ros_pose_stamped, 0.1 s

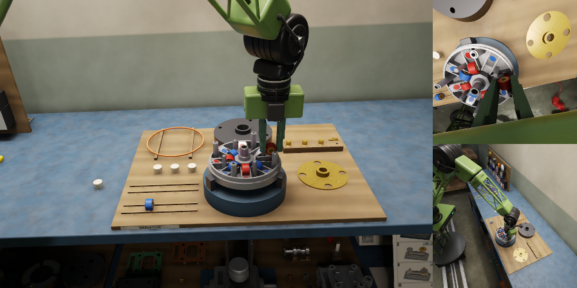R 840 -163 114, -1 0 -100, 54 -84 -1, 23. Base. Camera 218 -441 538, 71 48 -51, 54 -84 -4
pose: {position: {x: 0.8397, y: -0.1628, z: 0.1140}, orientation: {x: -0.959, y: -0.282, z: 0.002, w: 0.002}}
gripper: {position: 0.0234}
base: {forward: 0.0000, left: 0.0000, turn_left: 0.000}

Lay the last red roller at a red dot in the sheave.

pose: {position: {x: 0.8396, y: -0.1624, z: 0.1079}, orientation: {x: -0.960, y: -0.281, z: 0.002, w: 0.002}}
gripper: {position: 0.0000}
